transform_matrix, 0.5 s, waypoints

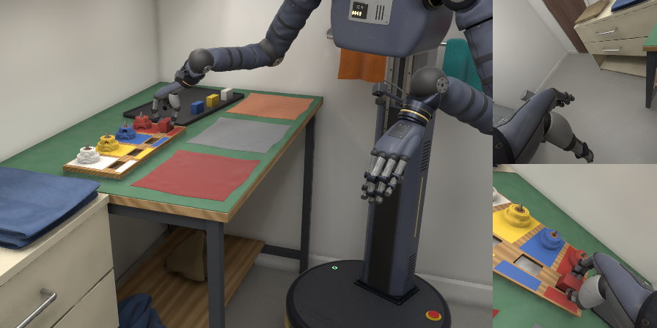R 396 -512 51, 2 -3 -100, 42 -91 4, 19, tips 15 31 124, 24 65 125, 7 65 125, -10 42 56, -22 42 51. L 454 287 113, 0 0 -100, -100 0 0, 96, tips 15 12 123, 21 -106 124, 4 -106 125, -13 -107 122, -28 -104 102. Base. Camera 1400 845 596, -65 -66 -38, -71 70 0
right matrix: 0.906 0.423 0.023 0.396 0.423 -0.905 -0.029 -0.512 0.009 0.036 -0.999 0.051; gripper: 0.019; thumb: 0.015 0.031 0.124; index: 0.024 0.065 0.125; middle: 0.007 0.065 0.125; ring: -0.010 0.042 0.056; little: -0.022 0.042 0.051
left matrix: 0.000 -1.000 0.000 0.454 -1.000 0.000 0.000 0.287 0.000 0.000 -1.000 0.113; gripper: 0.096; thumb: 0.015 0.012 0.123; index: 0.021 -0.106 0.124; middle: 0.004 -0.106 0.125; ring: -0.013 -0.107 0.122; little: -0.028 -0.104 0.102
base: 0.000 0.000 0.000

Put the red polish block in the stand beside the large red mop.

right matrix: 0.906 0.423 0.024 0.396 0.423 -0.906 -0.029 -0.512 0.009 0.036 -0.999 0.040; gripper: 0.004; thumb: 0.017 0.050 0.118; index: 0.022 0.054 0.122; middle: 0.006 0.056 0.121
left matrix: 0.000 -1.000 0.000 0.454 -1.000 0.000 0.000 0.287 0.000 0.000 -1.000 0.114
